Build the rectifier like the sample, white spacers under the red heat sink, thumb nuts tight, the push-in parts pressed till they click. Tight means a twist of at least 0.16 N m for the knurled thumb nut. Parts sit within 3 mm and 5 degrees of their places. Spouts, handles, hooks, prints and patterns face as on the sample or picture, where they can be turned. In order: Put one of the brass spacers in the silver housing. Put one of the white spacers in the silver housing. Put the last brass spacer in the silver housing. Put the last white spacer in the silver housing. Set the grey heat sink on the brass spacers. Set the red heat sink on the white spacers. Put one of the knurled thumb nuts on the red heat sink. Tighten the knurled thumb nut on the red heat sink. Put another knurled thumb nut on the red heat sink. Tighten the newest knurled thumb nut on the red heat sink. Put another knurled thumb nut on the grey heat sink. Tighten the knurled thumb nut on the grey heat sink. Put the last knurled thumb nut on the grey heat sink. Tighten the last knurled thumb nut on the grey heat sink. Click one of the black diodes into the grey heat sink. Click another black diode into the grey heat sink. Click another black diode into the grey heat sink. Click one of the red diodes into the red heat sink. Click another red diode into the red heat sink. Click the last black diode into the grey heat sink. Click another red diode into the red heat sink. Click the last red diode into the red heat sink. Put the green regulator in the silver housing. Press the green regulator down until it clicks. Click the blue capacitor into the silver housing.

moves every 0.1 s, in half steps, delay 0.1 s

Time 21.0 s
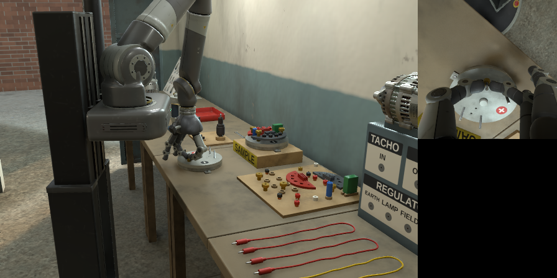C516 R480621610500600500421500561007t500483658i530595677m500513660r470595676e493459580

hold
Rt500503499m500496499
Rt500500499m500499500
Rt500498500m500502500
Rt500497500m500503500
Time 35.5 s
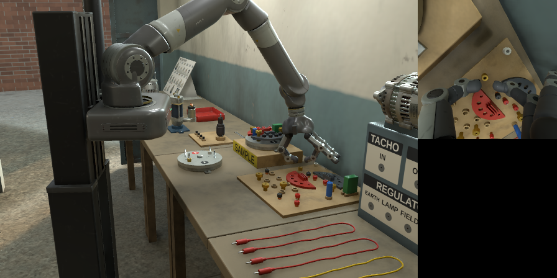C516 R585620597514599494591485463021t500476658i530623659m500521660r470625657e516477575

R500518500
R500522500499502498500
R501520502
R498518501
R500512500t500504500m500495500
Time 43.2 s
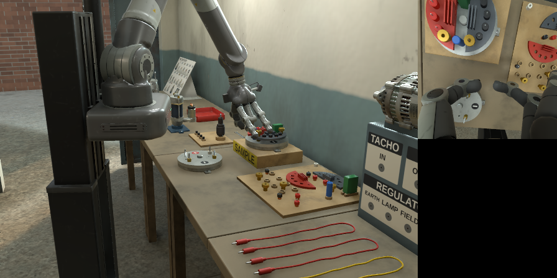C516 R536594614520598503540494409022t500476658i530625657m500521660r470625657e472447580

R587502491499532482500e504532541
R589500492499532482500e500538548
R589500492499532482500e497546553
R589500490496532480500e498552555
R589502490494532481500e502562556
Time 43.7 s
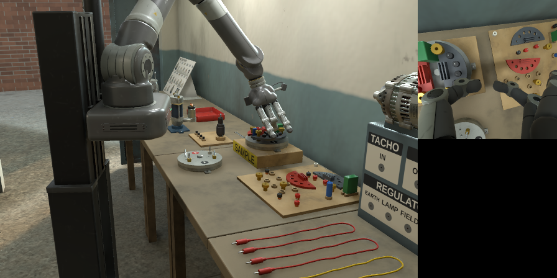C516 R562594611534594493508490401022t500476658i530625657m500521660r470625657e474457591

R589502492495532483500e506570557
R590508494493532483500e513582557
R590518494491530484500
R589536492491530484500
R585554491491528484500
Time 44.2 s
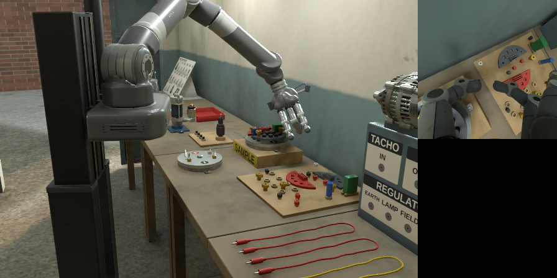C516 R587597609543587474476484404022t500476658i530625657m500521660r470625657e478478606

R569574492492522488500
R548586494495516491500
R524578497498508494500
R506560500
R498532501
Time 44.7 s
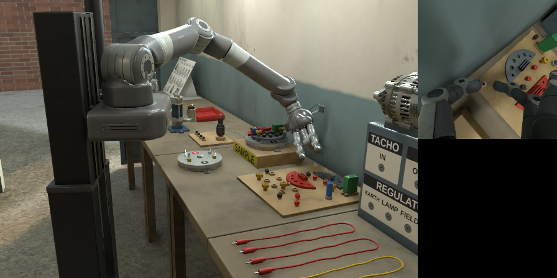C516 R601617607544582462459481411022t500476658i530625657m500521660r470625657e488508613

R499514498
R499506498
hold
hold
hold
R499508498
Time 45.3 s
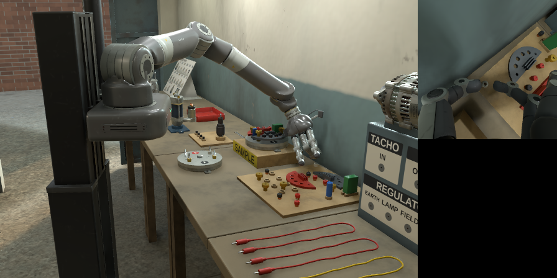C516 R601620607545582463459482411022t500476658i530625657m500521660r470625657e489511613

R499518498
R499522498
R499520498
R499516498
R500512500t500504500m500496500
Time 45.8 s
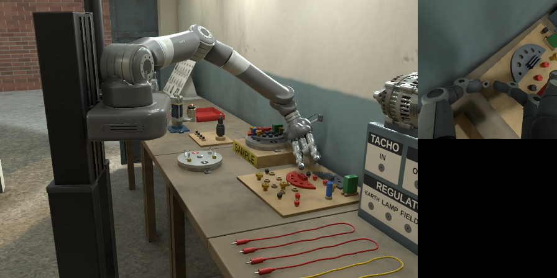C516 R601624607545582463459482411022t500476658i530625657m500521660r470625657e490514613

R500508500t500505500m500495500
Rt500505500m500495500
R500500500t500504500m500495500
Rt500503500m500495500
Rt500503500m500495500
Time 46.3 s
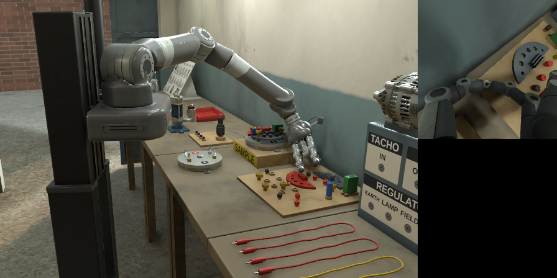C516 R601626607545582463459482411010t500482658i530625657m500515660r470625657e490516613

Rt500499500m500499500
Rt500501498i500498501m500497498r500499501
Rt500502498i500495504m500495497r500496503
Ri500493506m500496497r500494505
Rt500504498i500492506m500495498r500494505
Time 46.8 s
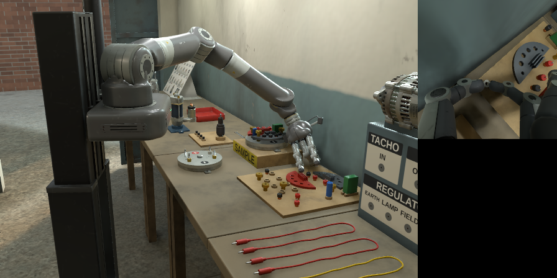C516 R601626607545582463459482411008t500482658i530622659m500513660r470623658e490516613

Ri500492506r500492506
Ri500492506m500494497r500492506
Rt500505498i500492505m500493497r500492506
Ri500492505r500492505
Ri500492505r500492505e489510505
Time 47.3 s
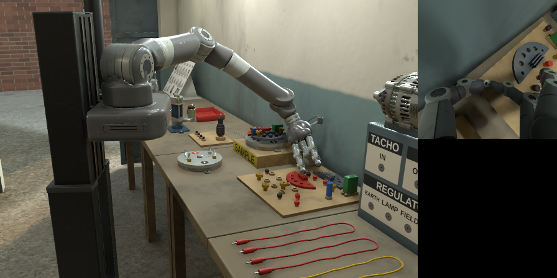C516 R601626607545582463459482411008t500482658i530609668m500513660r470611668e490516613

Ri500492505m500492496r500493504e484524511
Rt500505497i500492505r500492504e481530512
Ri500493504e479536513
Rr500494503e477534513
Rr500493503
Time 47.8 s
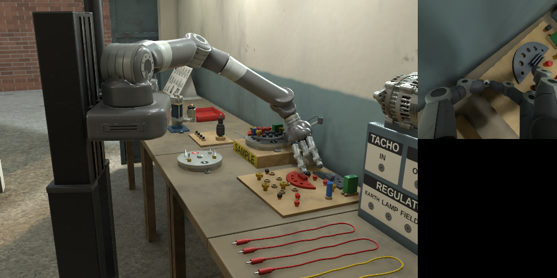C516 R601626606544582463459482411008t500482658i530598675m500513660r470602673e484524616

hold
hold
hold
R500478500
R496452501
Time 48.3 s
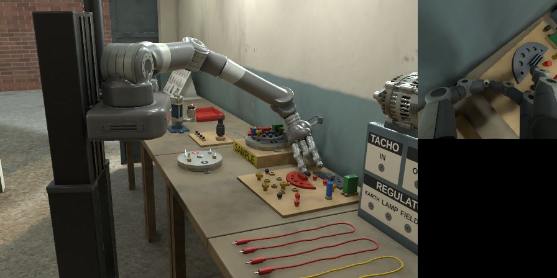C516 R601626607544582463459481411008t500482658i530597676m500513660r470599674e484524616

R482428501501498498500
R463418503502496499500e417510531
R445418506500494500500e393516534
R430424517502490499500
R431444508502480499500
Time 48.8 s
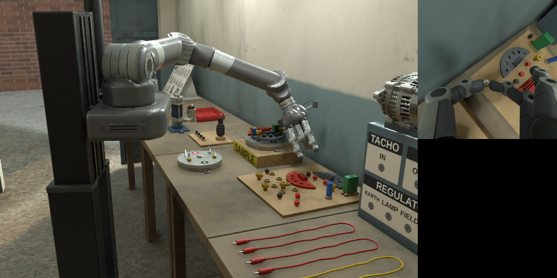C516 R594608607546582465462483409008t500482658i530597676m500513660r470595676e469519621

R440466501500470500500
R447478503500466500500
R451484504500466500500
R454488501500466500500
R456490501501466502500
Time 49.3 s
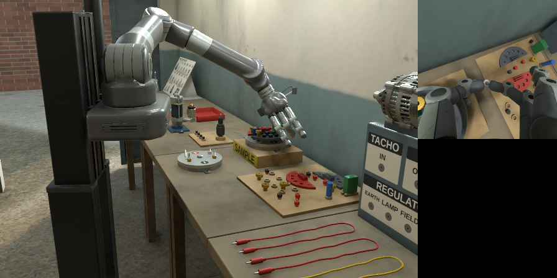C516 R576598610555582482492484402008t500482658i530597676m500513660r470595676e451490618

R454492501501468502500
R456494501500468500500
R456496501500470500500
R457498502502474501500
R455500503502474501500
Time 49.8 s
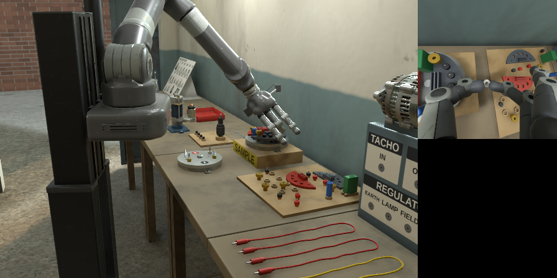C516 R565596610558582498520484403008t500482658i530597676m500513660r470595676e458467604

R449498505502470501500e578428404
R439498506502468501500e565442410
R423496508503468503500e536456426
R407500511503472503500e510468449
R400500513503482503500
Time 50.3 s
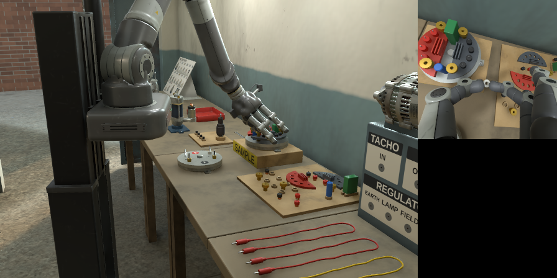C516 R548595612555582516547486413008t500482658i530597676m500513660r470595676e474449581

R397502512503490503500
R397502512503500503500
R400502513502508501500
R400502513501514502500
R402500513501520502500
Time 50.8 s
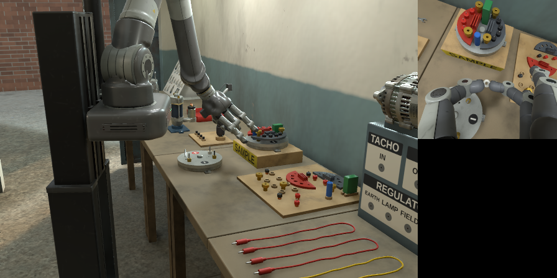C516 R520595616553582522553489416008t500482658i530597676m500513660r470595676e463444579

R412500514502524501500
R420504513502526501500
R422508513501528502500
R418516512501532502500
R416528513502534501500
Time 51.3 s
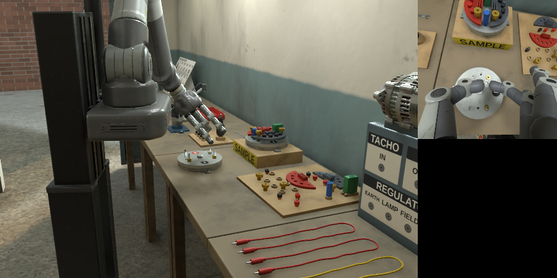C516 R495596619556582511532491406008t500482658i530597676m500513660r470595676e444445584

R420544511502534501500
R436554509500530500500e481548554
R462554505500518500500e498546549
R486544502501508502500
R498524499
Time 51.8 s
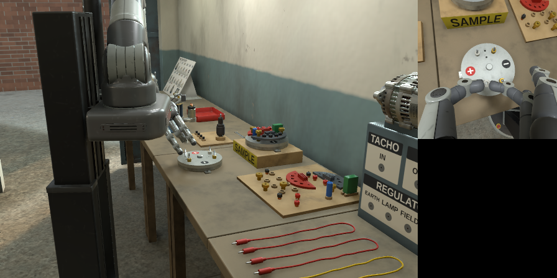C516 R476608622557582497505492400008t500482658i530597676m500513660r470595676e436456596

R500508500
R500502500
hold
hold
R500504500
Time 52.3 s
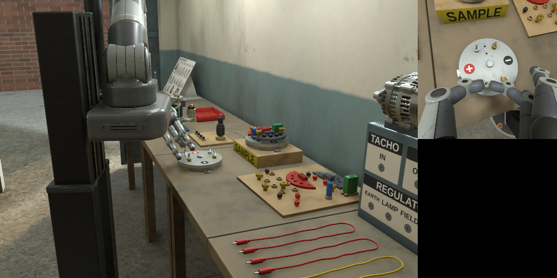C516 R476612622556583496504493400008t500482658i530597676m500513660r470595676e436459599

R500508500
R500512500
R499514498
R499516498
R500518500
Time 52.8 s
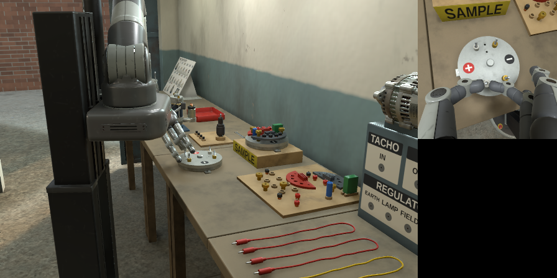C516 R476614622556583496504493400008t500482658i530597676m500513660r470595676e436461600

R500522500
R500522500
R500518500
R500514500
R500510500
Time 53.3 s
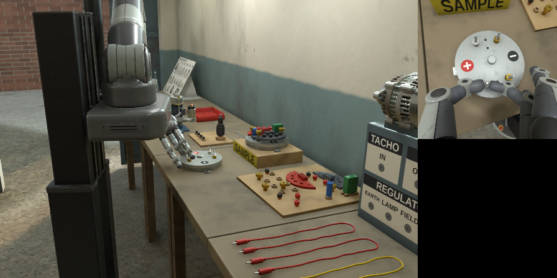C516 R476620622556583496504493400008t500482658i530597676m500513660r470595676e434466605

R499506498
hold
Ri500499500m500493497
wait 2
Rt500503499m500497499
Rt500499500m500499500
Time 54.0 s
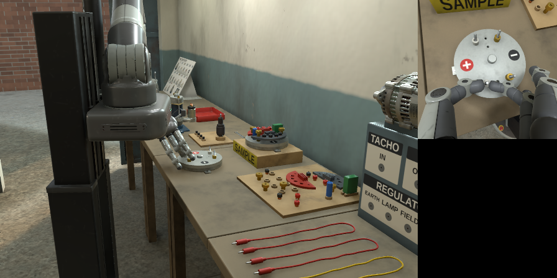C516 R476621622556583496504493400008t500482658i530596676m500513660r470595676e434467605

Rt500498500m500502500
Rt500497500m500503500
Rt500496500m500505500
Rt500495500i500509496m500507500r500508496
Rt500497500i500518490r500518490
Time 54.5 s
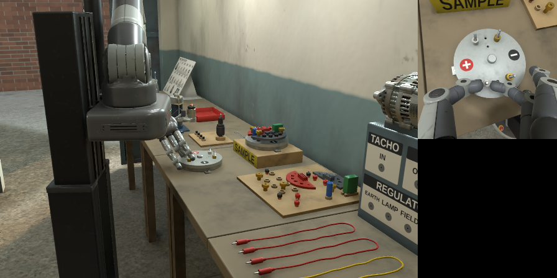C516 R476621622556583496504493400014t500479658i530596676m500516660r470595676e434467605

Ri500521486r500520488
Ri500517487r500519488
Ri500512491r500512491
Ri500508494r500508493
Ri500504497r500503497
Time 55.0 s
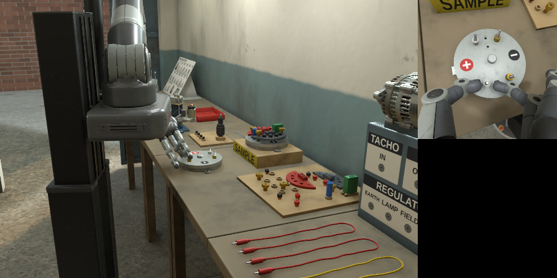C516 R476621622556583496504493400021t500477658i530622659m500521660r470621661e434467605

R500488500i500501499r500503497
R500470500r500503497
R500454500
R502440499i500502498r500507494
R501440498
